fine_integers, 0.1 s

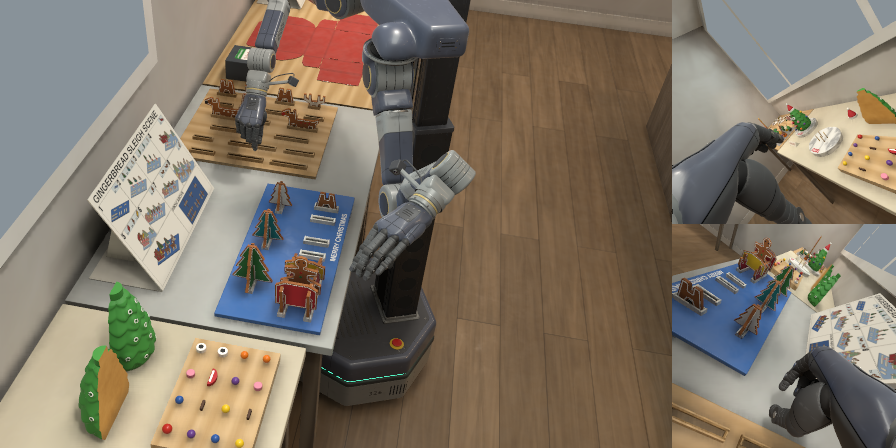R 349 -96 911, -1 7 -100, 43 90 6, 10, tips 16 29 125, 15 65 125, 7 43 74, -10 40 66, -22 39 59. L 234 696 1170, 39 27 -88, -73 -49 -48, 96, tips 15 12 123, 21 -106 124, 4 -106 125, -13 -107 122, -28 -104 102. Base. Camera 577 1626 2128, -20 -72 -66, -97 22 6
34944,-9572,91081,-6808,-30364,-982,1041,1550,2891,12452,1543,6526,12535,660,4338,7400,-972,3985,6566,-2163,3915,5911,23391,69629,116957,-23676,12555,-3107,9600,1507,1205,12307,2107,-10568,12423,400,-10621,12530,-1251,-10689,12155,-2811,-10438,10221,0,0,0

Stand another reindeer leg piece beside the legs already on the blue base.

34836,-9479,91130,-6812,-30384,-958,1012,1572,2837,12471,1529,6511,12529,655,4348,7394,-976,3992,6578,-2145,3907,5906,23232,69759,116909,-23686,12541,-3144,9600,1507,1205,12307,2108,-10568,12423,400,-10621,12530,-1251,-10688,12155,-2811,-10438,10221,0,0,0
